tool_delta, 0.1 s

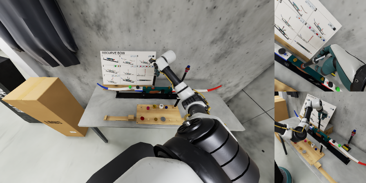R 168 470 642, -1 100 0, -7 0 100, 29, tips 15 25 124, 24 69 125, 6 68 125, -10 40 66, -21 39 59. Base. Head -34 47. Camera 756, 0 73 68, 100 0 0

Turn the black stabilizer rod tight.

R520509500500500499501t500501500i500499500m500501500r500501500l500500500 B500500500
